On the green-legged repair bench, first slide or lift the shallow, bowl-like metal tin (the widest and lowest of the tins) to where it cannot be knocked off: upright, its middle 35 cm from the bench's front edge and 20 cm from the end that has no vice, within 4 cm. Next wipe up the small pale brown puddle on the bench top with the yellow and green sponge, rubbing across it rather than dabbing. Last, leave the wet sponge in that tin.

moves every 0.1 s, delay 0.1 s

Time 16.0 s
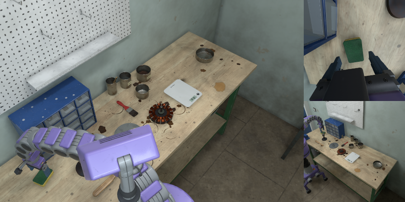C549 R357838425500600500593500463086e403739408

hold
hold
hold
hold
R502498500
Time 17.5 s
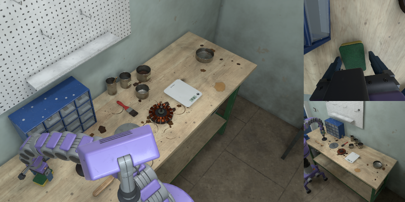C549 R357851425501600500593499463086e401749410

R501500500
R501498500500500500460
R501499500500500500460
R501499500500500501460
hold
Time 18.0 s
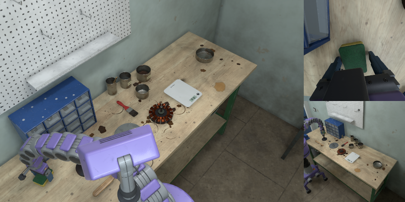C549 R357852425501600500593500463085e401751410

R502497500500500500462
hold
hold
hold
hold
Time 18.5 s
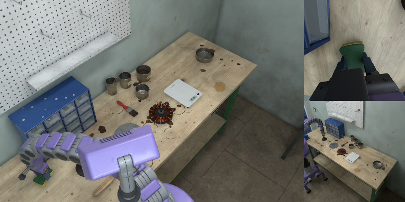C549 R357852425500600500593500463047e401751410

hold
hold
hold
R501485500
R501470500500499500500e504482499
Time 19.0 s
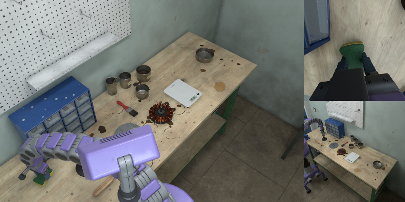C549 R357851425500600500593500463046e401751410

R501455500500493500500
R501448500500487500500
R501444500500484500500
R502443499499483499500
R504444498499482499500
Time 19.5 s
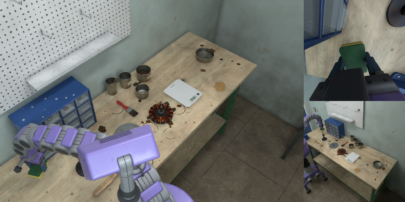C549 R357826425499600501598501481064e404733407

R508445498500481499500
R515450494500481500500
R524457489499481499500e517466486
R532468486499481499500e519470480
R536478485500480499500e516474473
